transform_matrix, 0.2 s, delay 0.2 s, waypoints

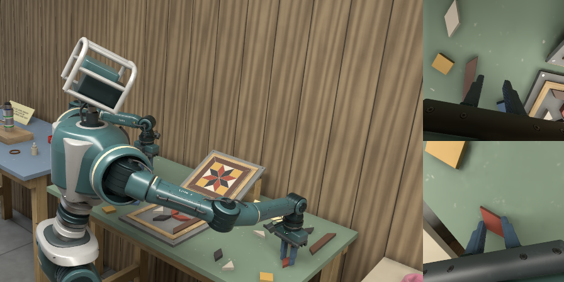R 587 -390 18, 0 -1 -100, -10 99 -1, 29. L 378 340 97, 0 0 -100, 35 -94 0, 36. Base. Camera -456 -1486 923, 51 80 -32, 86 -51 8
right matrix: -0.994 -0.105 -0.005 0.587 -0.105 0.994 -0.009 -0.390 0.005 -0.008 -1.000 0.018; gripper: 0.029
left matrix: 0.938 0.347 0.000 0.378 0.347 -0.938 -0.002 0.340 0.000 0.002 -1.000 0.097; gripper: 0.036
base: 0.000 0.000 0.000

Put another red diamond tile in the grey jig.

right matrix: -0.995 -0.104 -0.005 0.578 -0.104 0.995 -0.001 -0.376 0.005 -0.001 -1.000 0.047; gripper: 0.026
left matrix: 0.938 0.348 0.003 0.378 0.348 -0.938 -0.002 0.340 0.002 0.002 -1.000 0.097
